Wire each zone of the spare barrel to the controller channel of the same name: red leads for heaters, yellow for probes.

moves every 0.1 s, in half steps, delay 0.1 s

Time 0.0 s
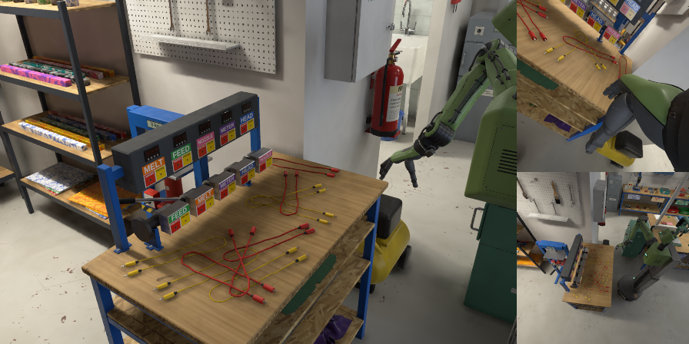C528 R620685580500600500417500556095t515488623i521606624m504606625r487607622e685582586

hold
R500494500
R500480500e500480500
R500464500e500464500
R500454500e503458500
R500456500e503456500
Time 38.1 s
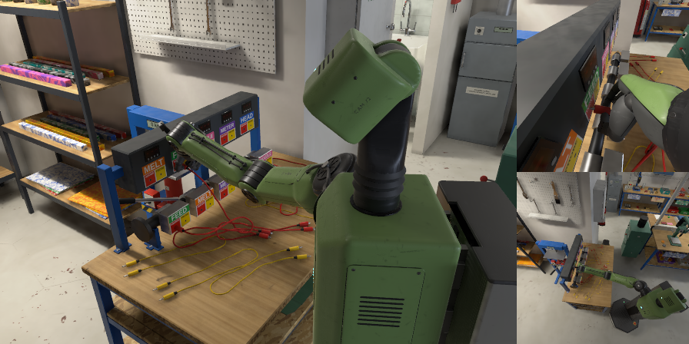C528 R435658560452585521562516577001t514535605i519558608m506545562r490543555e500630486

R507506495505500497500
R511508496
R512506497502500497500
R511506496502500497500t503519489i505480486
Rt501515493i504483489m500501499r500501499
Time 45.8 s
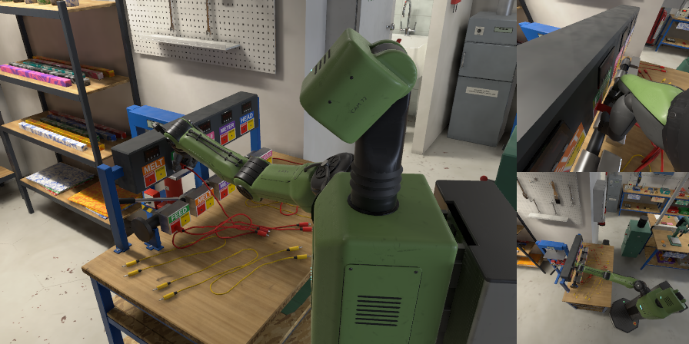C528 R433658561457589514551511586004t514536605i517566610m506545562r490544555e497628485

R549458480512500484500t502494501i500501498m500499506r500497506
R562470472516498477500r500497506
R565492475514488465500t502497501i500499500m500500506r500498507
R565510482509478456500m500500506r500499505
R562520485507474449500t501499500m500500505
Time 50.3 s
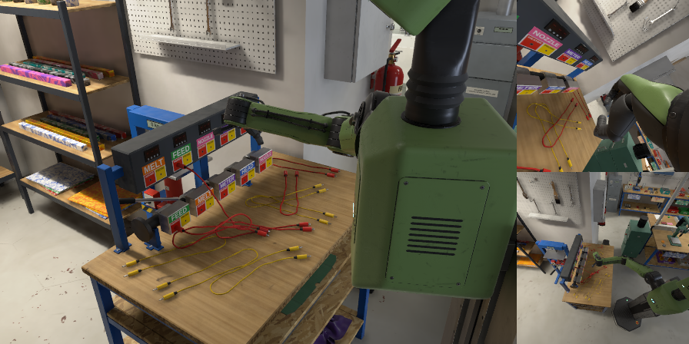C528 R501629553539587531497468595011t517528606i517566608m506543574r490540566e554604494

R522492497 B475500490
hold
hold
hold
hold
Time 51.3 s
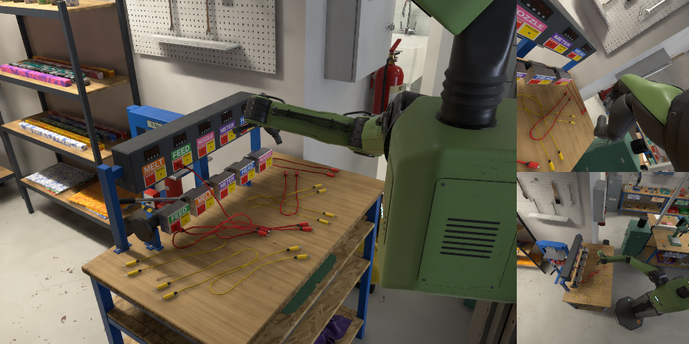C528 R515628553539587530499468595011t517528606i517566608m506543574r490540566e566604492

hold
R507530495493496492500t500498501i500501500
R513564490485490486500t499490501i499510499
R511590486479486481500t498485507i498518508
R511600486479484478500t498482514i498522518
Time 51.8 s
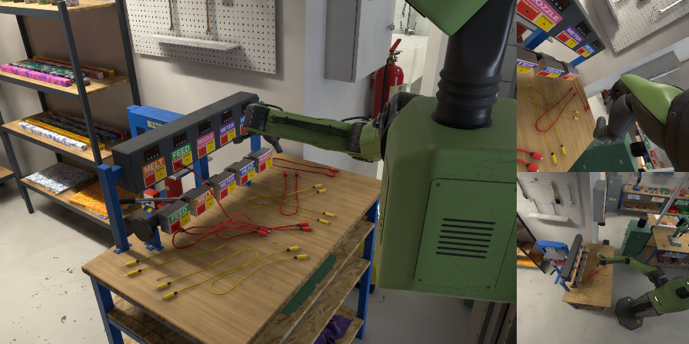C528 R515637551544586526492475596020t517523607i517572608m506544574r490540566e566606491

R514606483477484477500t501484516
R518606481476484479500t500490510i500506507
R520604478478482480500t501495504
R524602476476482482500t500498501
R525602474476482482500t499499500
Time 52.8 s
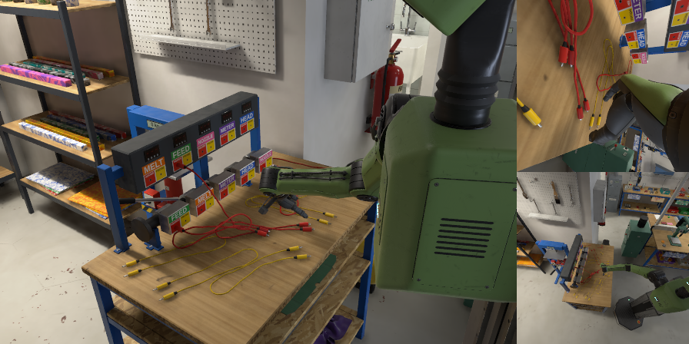C528 R529690539569572511461523589048t515503624i515590625m506544574r490540566e566626477

R511536489
R504512495498498499500
R500500500500500500500
hold
R498500499
R498508499499498502500
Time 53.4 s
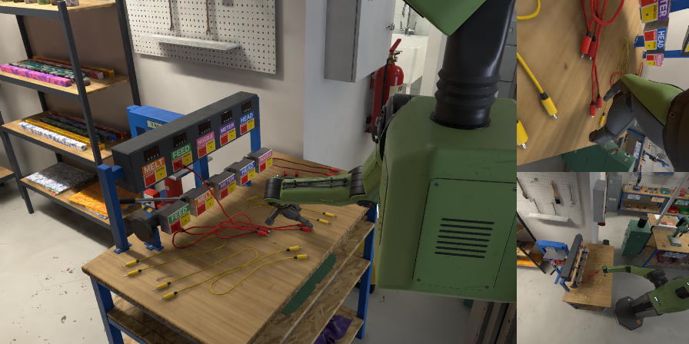C528 R531697537570570511458529586048t515503624i515590625m506544574r490540566e566628474

R497516500499496502500
R499524502496494502500
R499526502496494502500
R497524500498496503500
R497518498498496503500
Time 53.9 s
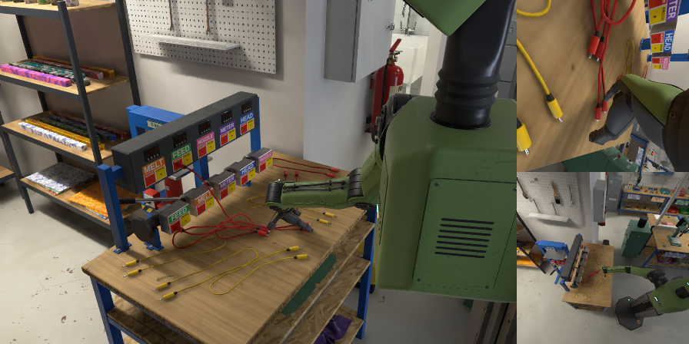C528 R531702537569572512454531583048t515503624i515590625m506544574r490540566e564629473

R498510486
R498504473
R500500464
R500498462
R500500462499498502500
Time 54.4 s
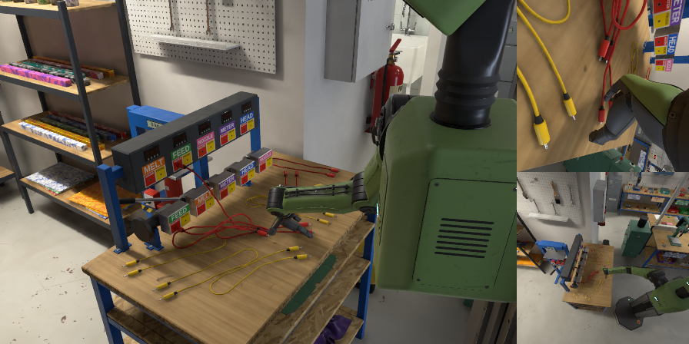C528 R531704532568573512453531582048t515503624i515590625m506544574r490540566e567631471

R499498466
R498478480501502498500
R497456495504506495500
R496448502507506495500
R496454502505506497500
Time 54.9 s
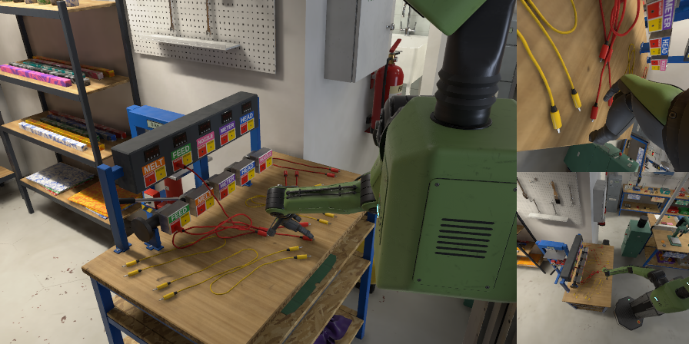C528 R530698526569572512454530584048t515503624i515590625m506544574r490540566e571631470

R499472502502504497500
hold
hold
hold
R502492504505514507500t500504497i500493490
R504484508513530513500t501510490i501488482
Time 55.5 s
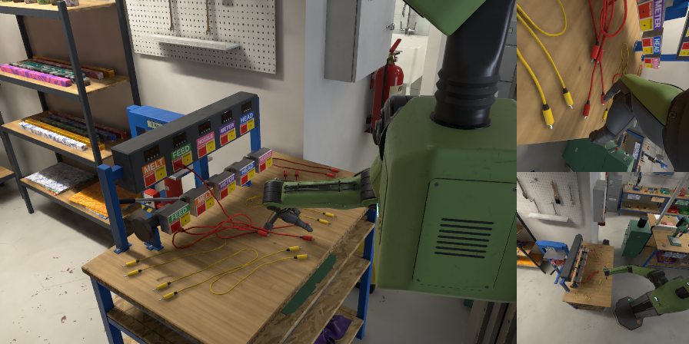C528 R530693527570570512456529585048t515503624i515590625m506544574r490540566e572630472

R510488513518540519500t501512484i501490484
R518500516520544520500t500509486i501491492
R522512517518546522500t500509491i501490498
R520524516519546525500t501509497i501494500
R516536512517546526500t501505499i501494500
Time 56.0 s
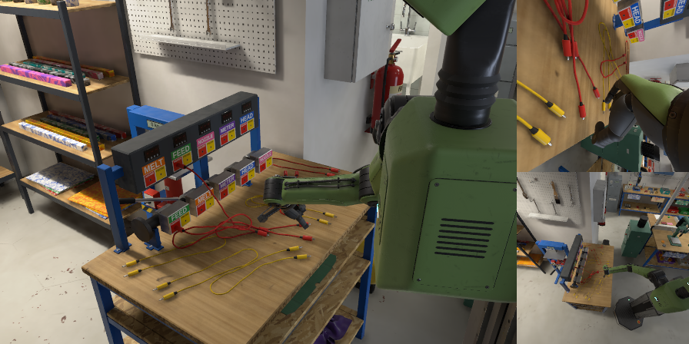C528 R533693530560580500486511598025t516518607i516573608m506544574r490540566e571628474

R514542508516544525500
R513540503514540521500
R511534499512532517500
R507522498507518511500t500501500
Rt500498500
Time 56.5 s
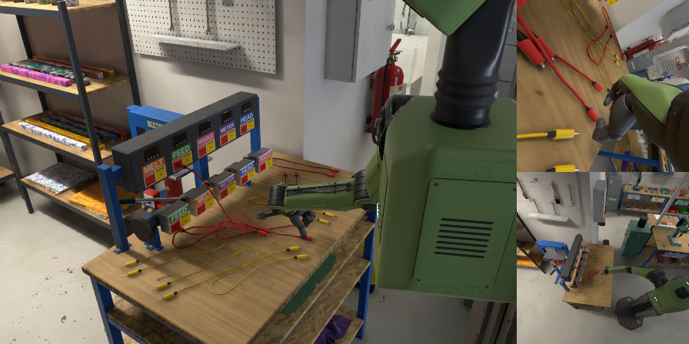C528 R536703531541591492522498597017t517523606i517567608m506544574r490540566e568630472

Rt500503498i501494497m500500499r500500499
Rt500502500i500500499m500500501r500501500
R500500500500500500500t500505499i500496498m500500499r500500499
R500514500500502503500t500502501i499503501m500500501r500500501
R499526502499506507500t500503499i500497499m500500499r500500499
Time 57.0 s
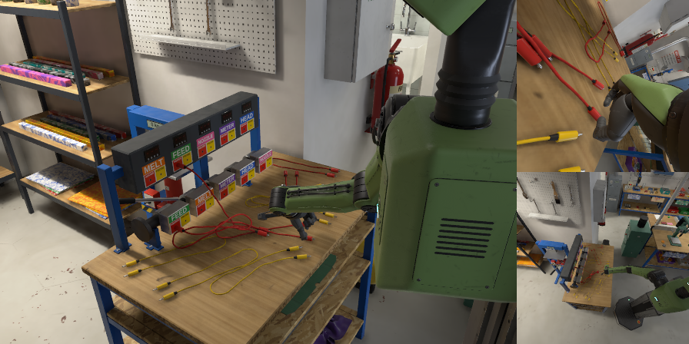C528 R536704531539592492525498597013t517526606i518565607m506544574r490540566e568630472

R497532500499506507500t500500501i499503501m500500501r500500501
R497530500499506507500i500502501
R498518499
R500506500500502503500
hold
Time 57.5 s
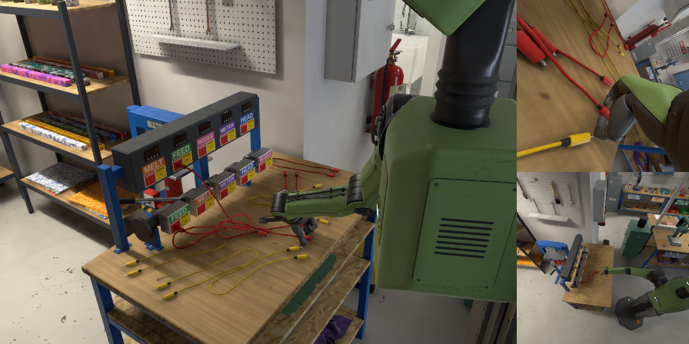C528 R536711531533594490529500596012t517527606i517566607m506543574r490540566e564631470

hold
hold
hold
hold
Rt501504500i500496500
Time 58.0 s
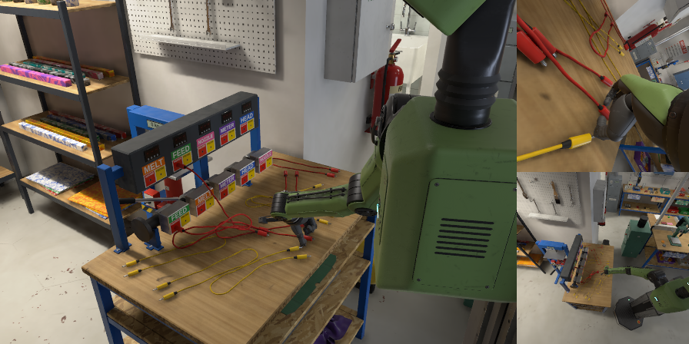C528 R535712531533594490530500595013t517527607i518567608m506543575r490540566e564631470

Rt501505500i500495500
Ri500495500
Ri501495500
Ri501495500
Rt500502500i501495500
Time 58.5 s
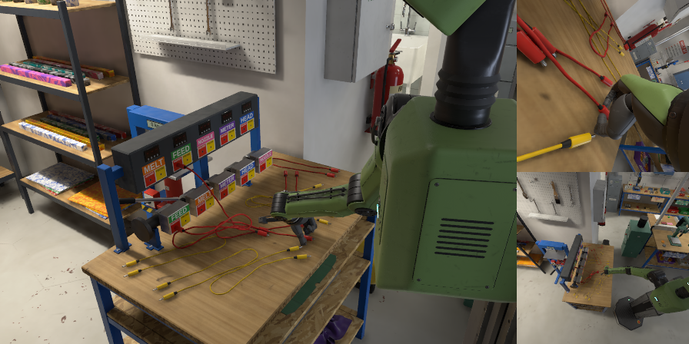C528 R535711531533594490530500595005t518532607i518562608m506543575r490540566e564631470

Rt500501498i500497498m500500499r500500499
Rt501508495i501492495m500500497r500500497
Rt502514492i503487491
Rt502515492i503487491m500500497r500500497
R500496497t501516493i502484491m500500497r500500497
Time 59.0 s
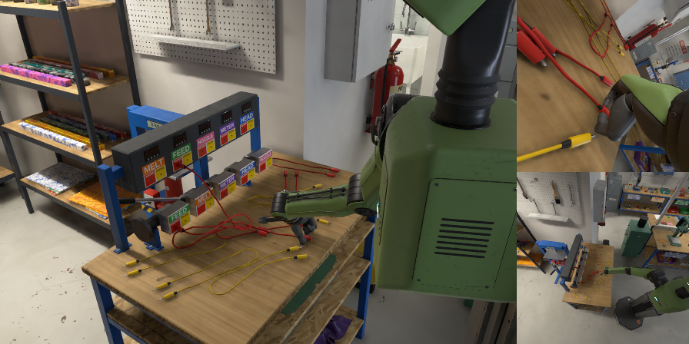C528 R535711531533594490530500595002t518533605i519559607m506544572r490540564e564631470

R501488496500500497500m500500497
R502478494499500494500m500500497r500500497
R503470490499498492500t502515492i502484490m500500497r500501497
R503466487500498490500
R503470490499500492500m500500497r500501497
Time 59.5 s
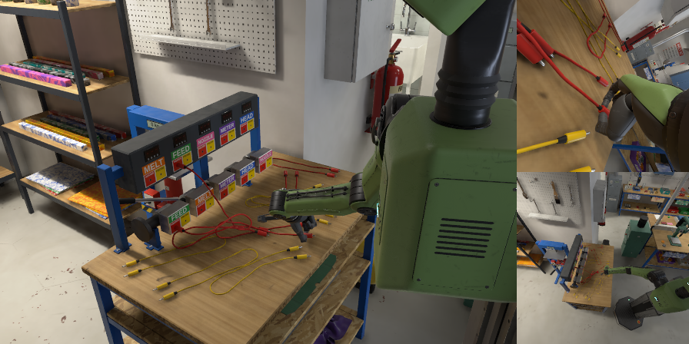C528 R536707530536593490529499596002t517534606i520558608m506544568r490541560e566631471

R502476491499500494500
Rm500500497r500501498
R501496498500500497500
hold
Rm500501499r500501499
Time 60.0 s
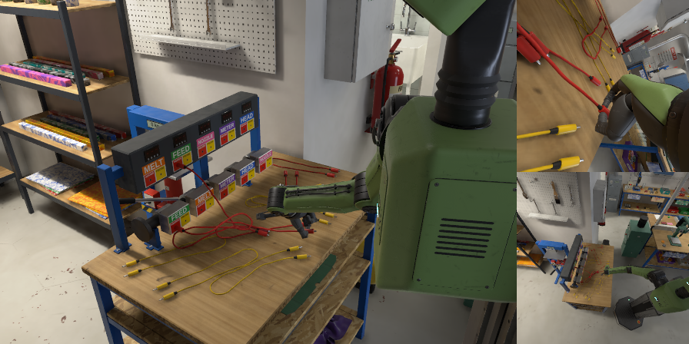C528 R536702528541591490529497596002t518534606i519558608m506544564r490542556e568631471

hold
hold
R493476499504500501500
R487452497510502500500
R479438488508510499500
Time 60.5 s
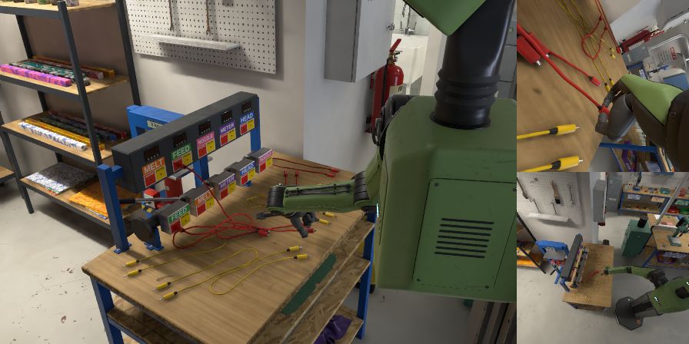C528 R536701528541591491529497596002t518534606i519558608m506545563r490543555e568630472

R471442475504520498500
R462460455500526503500
R456484436499530507500
R454496426500528510500
R454498426500524513500
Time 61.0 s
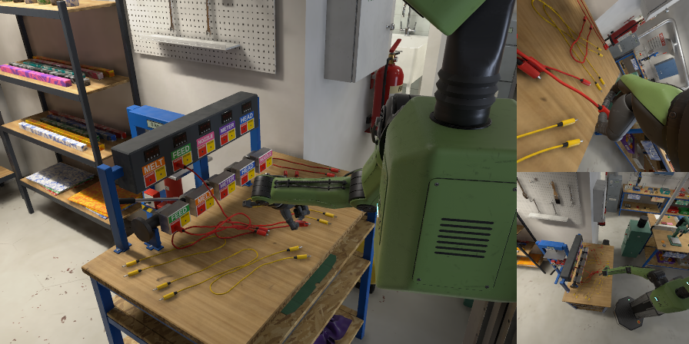C528 R529690521538592489543493590002t518534606i519558608m506545563r490543555e564631471

R456506430500516516500
R457516431501510518500
R458530434498512516500
R458540437495520513500
R457544438493528509500
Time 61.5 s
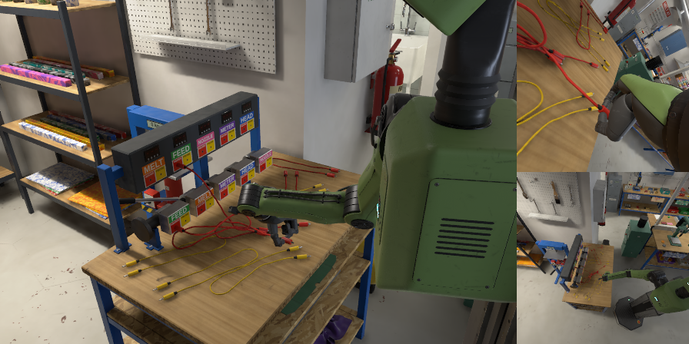C528 R517691502523596484558500582002t518534606i519558608m506545563r490543555e560637463

R458546437495532506500
R460546438495534503500
R463548443496534499500
R474548462497528498500
R488548483498518499500
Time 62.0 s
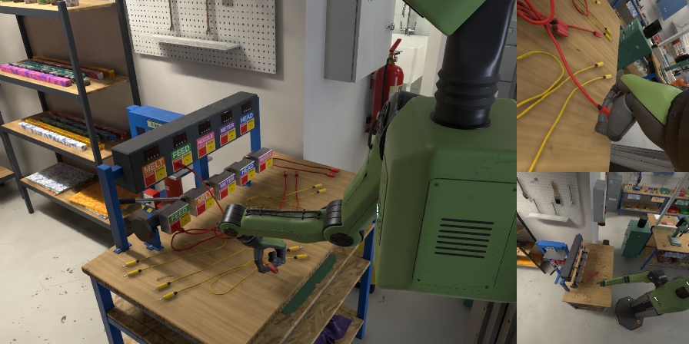C528 R505705484511596474579507560002t518534606i519558608m506545563r490543555e546640452

R498532496
R500510500t503515493i503484489
R500500500
hold
hold
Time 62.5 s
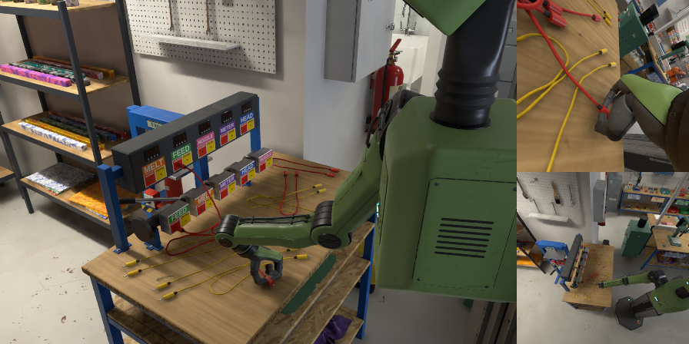C528 R504711482510596472584507554002t518534606i519558608m506545563r490543555e541639451

Rt501512494i502487492
Rt500504498i501495498
Rt500499500i499501500
Rt500498500i496502500
Rt500496500i498503499
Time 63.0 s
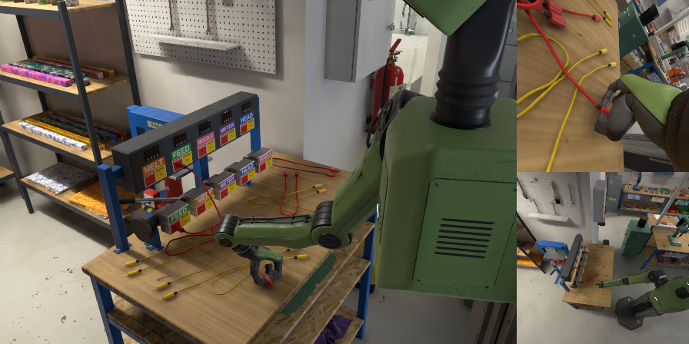C528 R504711482510596472584507554003t519533606i521559608m506545563r490543555e541639451

Rt500496500i499504500
Rt499494501i499507500m500499505r500498504
Rt499497500i499505500m500498507r500497506
Rm500498508r500498508
Rt499501500m500500506
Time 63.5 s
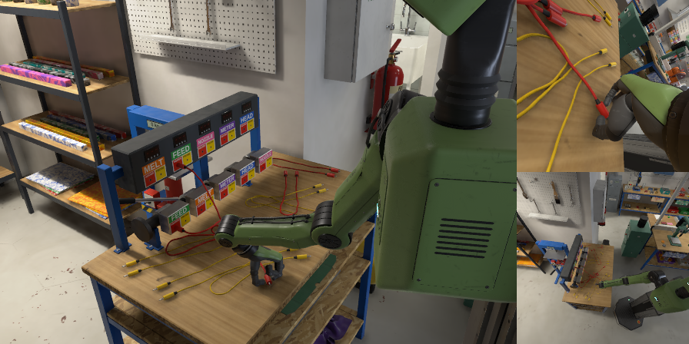C528 R504711482510596472584507554013t518526607i518567608m506543567r490541559e541639451

Rm500501504r500500504
Rm500501503
Rr500500502
hold
hold
R499478514503490505500t499492500i499508500
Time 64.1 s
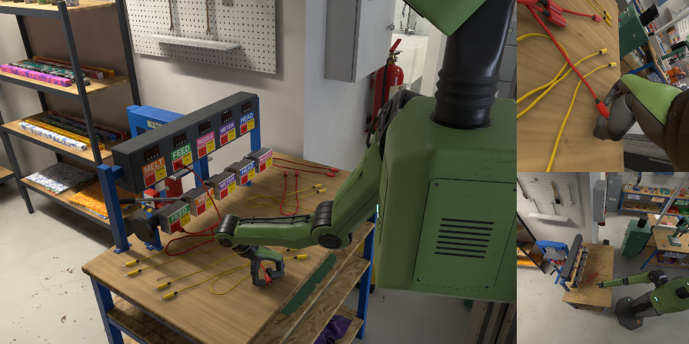C528 R504711482510596472584507554013t517527607i517567608m506543574r490540566e541639451

R497452530505478509500t498487502i498512501
R500430548506466512500t498489501
R502424560507460508500t499494501
R508432575508454506500
R512450583509454502500
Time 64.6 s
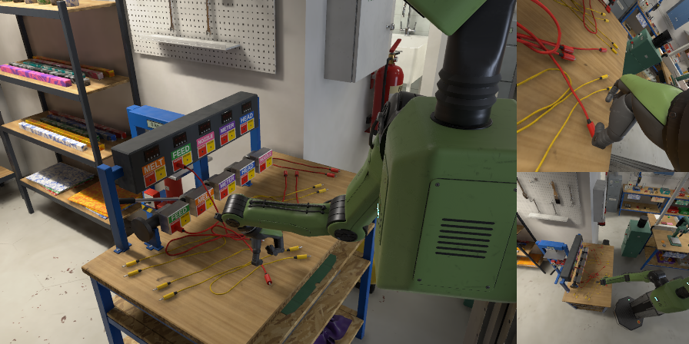C528 R503697494508598480566510574031t516515608i516579609m506543574r490540566e550639456

R514476577508460499500
R515496562507470498500
R510504536504484498500
R503502512
hold
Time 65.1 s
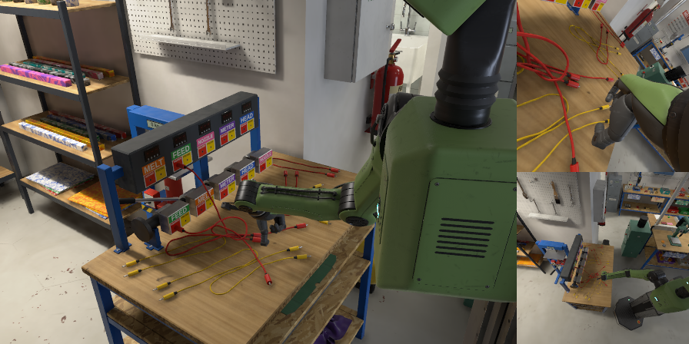C528 R507693509513598487544505590031t516515608i516579609m506543574r490540566e558635465

R501500498500500500500
B501500500
B510500500
B524500500
B535500502
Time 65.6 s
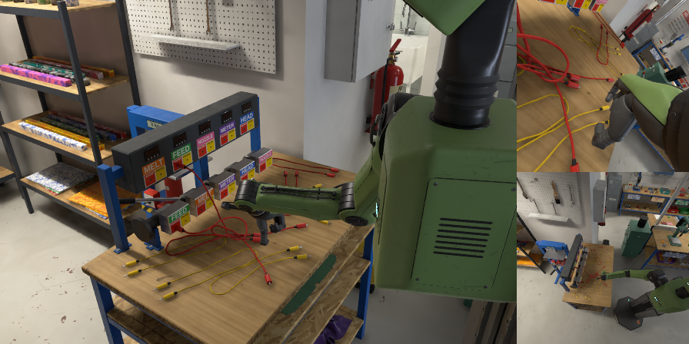C528 R506692510513598488544505590031t516515608i516579609m506543574r490540566e557635465

B535500504
R492502501 B525500504
hold
hold
hold
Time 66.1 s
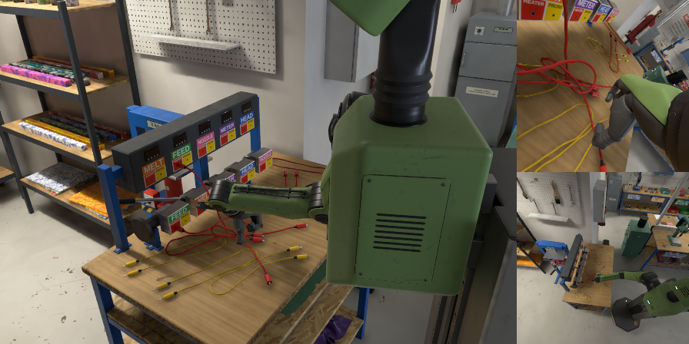C528 R490693512514598487543505590031t516515608i516579609m506543574r490540566e543635468

hold
hold
hold
hold
hold
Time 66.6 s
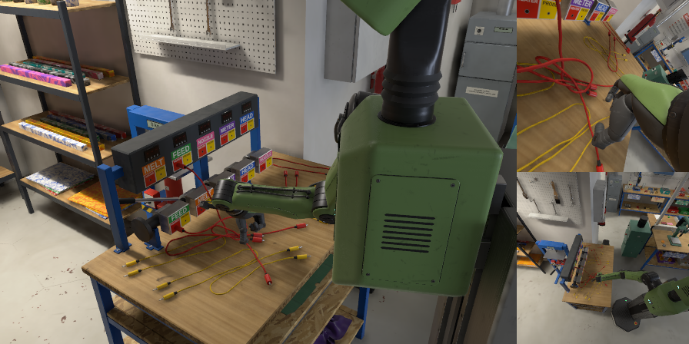C528 R491693512514598488543505590031t516515608i516579609m506543574r490540566e544635468

R511498529503486500500
R513502561505472497500
R517510579507460495500
R521520577507456495500
R522528560505460497500
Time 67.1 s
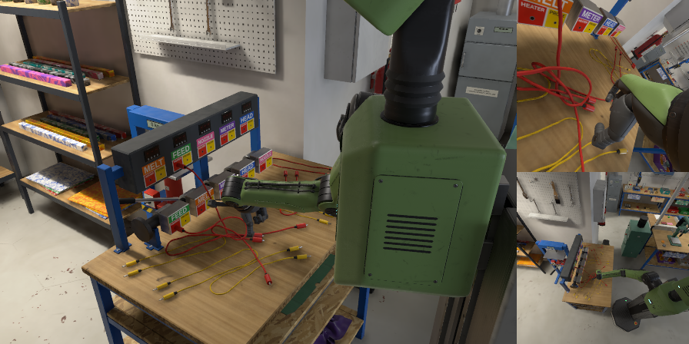C528 R495694525518598495523501597031t516515608i516579609m506543574r490540566e547632472

R517532536503470500500
R509522515502482501500
R502508504
hold
hold
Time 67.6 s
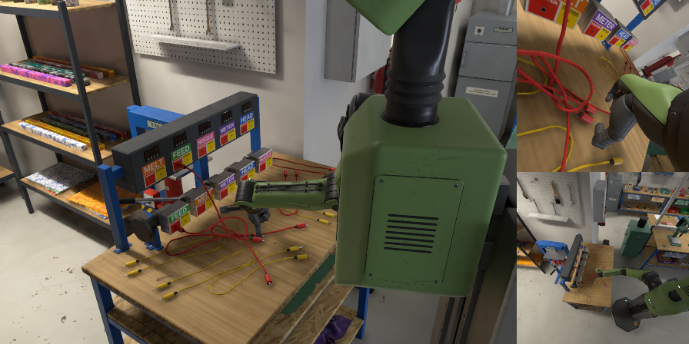C528 R498699532520598500505499600031t516515608i516579609m506543574r490540566e551631474

R496512499499500504500t500501499
R488524499498498509500t500504499i501496499m500500499r500500499
R486536499497496510500t500502499i500498499m499500500r500499500
R484538500497496510500t500505500i501495499m500500499r500500499
R488536499497496510500t500499499i500501499m500500501r500500501
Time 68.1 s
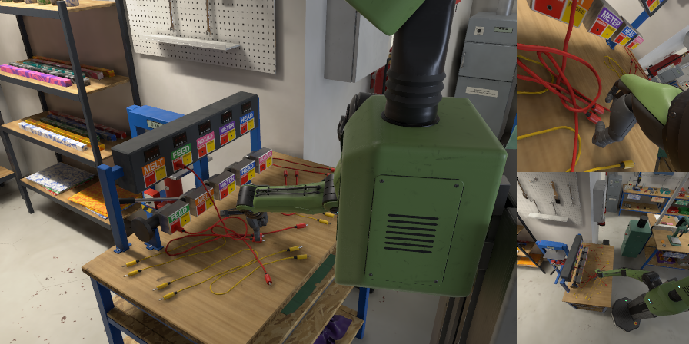C528 R495705532514599499503501600027t516517607i516576608m506543574r490540566e550632472

R493528499498496509500
R498516499
hold
R500500500
hold
R500500500t500504500i500496501
R500502500t501505500
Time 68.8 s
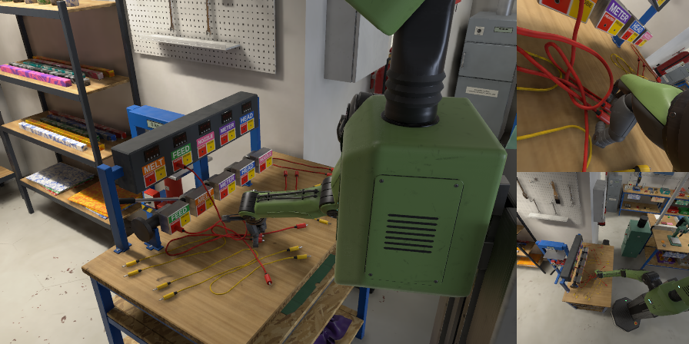C528 R494710532510600498501502600028t516517607i516577607m506543575r490540566e548633471

R500504500498498499500i501495500
Rt501503500i501495500
R501500498500500500500i501495500
R511492499503502500500t500502500i500495500
R520484500504504498500i500495500
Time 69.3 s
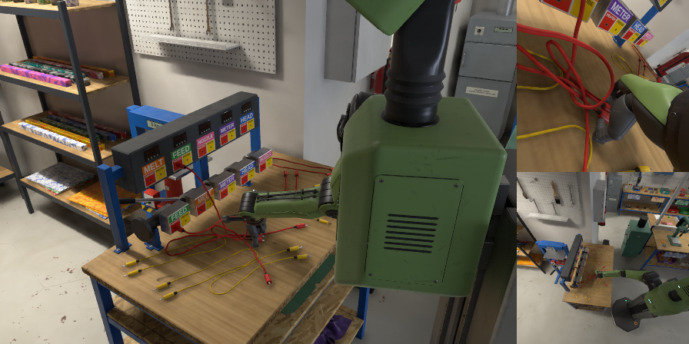C528 R494711532510599498500502600019t517522607i517570608m506543575r490540566e547633471

R523482500504506498500t500503500i500495500
R521484499504506498500t501504500i501495500
R513490500501504498500t501504500i501495500
Rt501504500i501495500
Rt500503500i500495500
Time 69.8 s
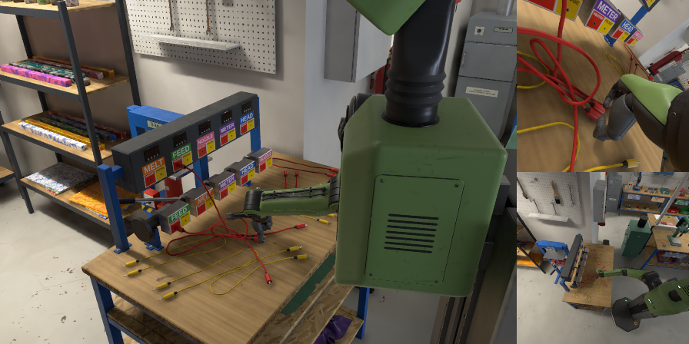C528 R499707532511599500504499600012t517526607i518564608m506543575r490540566e553632472

R498500499500500500500t500503500i500495500
Rt500504500i501495500
R501500498t500504500i501495500
Rt500504500i501495500
Rt500504499i500495499
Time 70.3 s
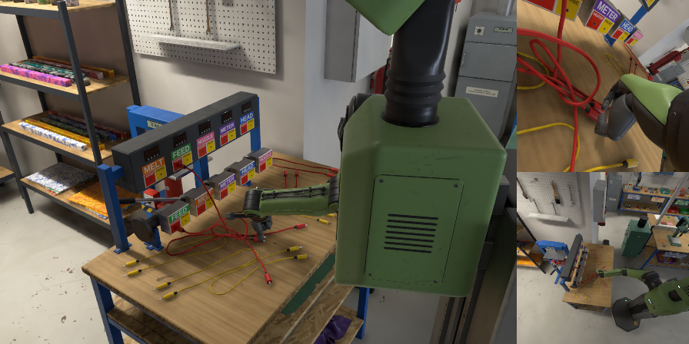C528 R499707532511599500505499600003t518531607i519556608m506543575r490540566e553632472

Rt500504499
Rt500501500i499503500
Rt500492501i498515500
Rt499483500i497523500
hold
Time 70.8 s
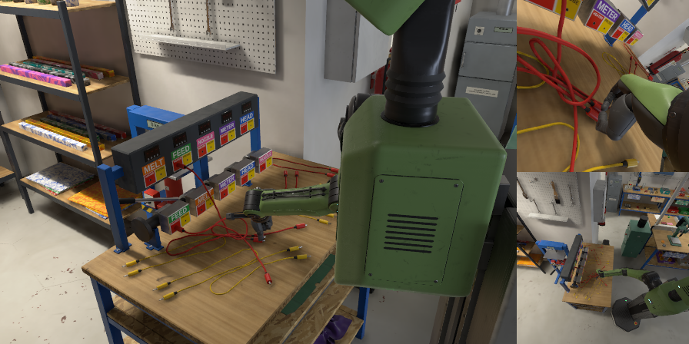C528 R499707532512599500505499600000t518534607i518556608m506543575r490540566e553632472

Rt499490500
Rt499496500
hold
R491502498500492500500
R482508496500482500500
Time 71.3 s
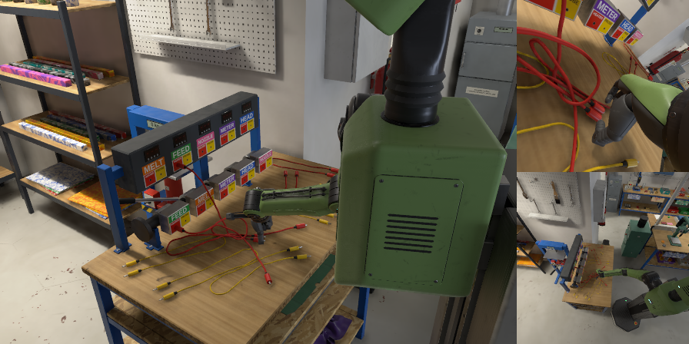C528 R499707532511599500505499600025t516519607i516575608m506543575r490540566e553632472

R481516495499482502500
R487522497498488503500
R494516498
hold
R500500500
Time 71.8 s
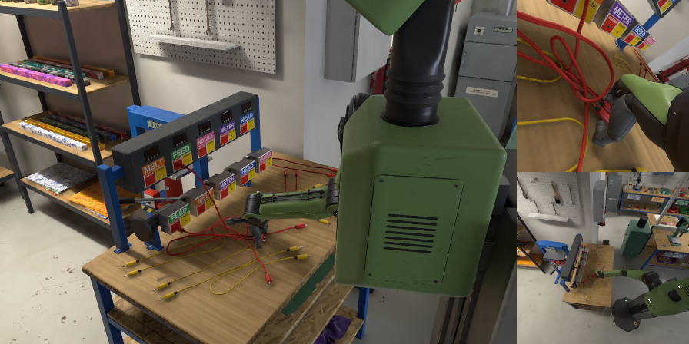C528 R495711531510599500493501600025t516519607i516575608m506543575r490540566e551633471

hold
hold
hold
hold
R499500502
hold
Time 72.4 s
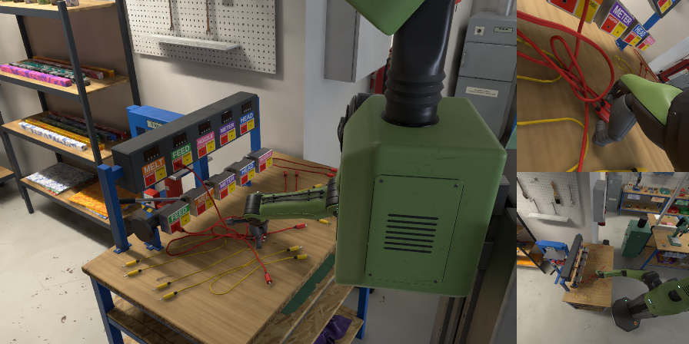C528 R495711531510600500493501600025t516519607i516575608m506543575r490540566e551633471

hold
hold
Rt501505500i501495500
hold
Ri501495500
Ri500495500
